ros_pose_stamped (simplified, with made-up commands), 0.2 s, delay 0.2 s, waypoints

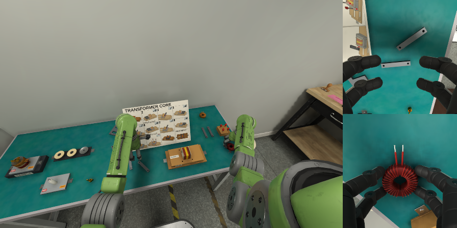R 488 -517 21, 0 0 -100, 59 81 1, 43, tips 18 -29 147, 18 30 147, -18 30 147, -18 -29 147. L 511 98 140, 0 1 -100, -100 0 0, 50, tips 18 33 132, 18 -33 132, -18 -33 132, -18 33 132. Base. Head -12 46. Camera 113 -19 828, 68 -14 -72, -21 -98 0
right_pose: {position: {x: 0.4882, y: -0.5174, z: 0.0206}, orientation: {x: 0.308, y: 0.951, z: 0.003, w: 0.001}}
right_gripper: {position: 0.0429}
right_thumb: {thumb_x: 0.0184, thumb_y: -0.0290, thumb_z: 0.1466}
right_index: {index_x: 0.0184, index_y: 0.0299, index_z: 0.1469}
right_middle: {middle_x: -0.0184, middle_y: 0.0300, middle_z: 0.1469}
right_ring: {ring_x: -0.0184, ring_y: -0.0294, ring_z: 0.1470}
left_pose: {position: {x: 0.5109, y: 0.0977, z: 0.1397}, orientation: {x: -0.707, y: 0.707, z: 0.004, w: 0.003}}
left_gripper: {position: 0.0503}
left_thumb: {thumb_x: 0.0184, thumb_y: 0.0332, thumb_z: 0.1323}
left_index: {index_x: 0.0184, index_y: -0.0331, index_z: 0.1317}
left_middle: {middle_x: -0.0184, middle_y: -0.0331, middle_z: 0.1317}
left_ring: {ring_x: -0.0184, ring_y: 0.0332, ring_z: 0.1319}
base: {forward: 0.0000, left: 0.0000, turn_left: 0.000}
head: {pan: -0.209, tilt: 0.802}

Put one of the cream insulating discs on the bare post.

right_pose: {position: {x: 0.4882, y: -0.5174, z: 0.0286}, orientation: {x: 0.304, y: 0.953, z: 0.003, w: 0.002}}
right_gripper: {position: 0.0242}
right_thumb: {thumb_x: 0.0185, thumb_y: -0.0176, thumb_z: 0.1436}
right_index: {index_x: 0.0184, index_y: 0.0119, index_z: 0.1416}
right_middle: {middle_x: -0.0184, middle_y: 0.0123, middle_z: 0.1419}
right_ring: {ring_x: -0.0184, ring_y: -0.0118, ring_z: 0.1419}
left_pose: {position: {x: 0.5109, y: 0.0961, z: 0.1388}, orientation: {x: -0.709, y: 0.705, z: 0.000, w: 0.000}}
left_gripper: {position: 0.0500}
left_thumb: {thumb_x: 0.0184, thumb_y: 0.0333, thumb_z: 0.1326}
left_index: {index_x: 0.0184, index_y: -0.0336, index_z: 0.1320}
left_middle: {middle_x: -0.0184, middle_y: -0.0336, middle_z: 0.1320}
left_ring: {ring_x: -0.0184, ring_y: 0.0335, ring_z: 0.1320}
base: {forward: 0.0006, left: -0.0003, turn_left: -0.001}
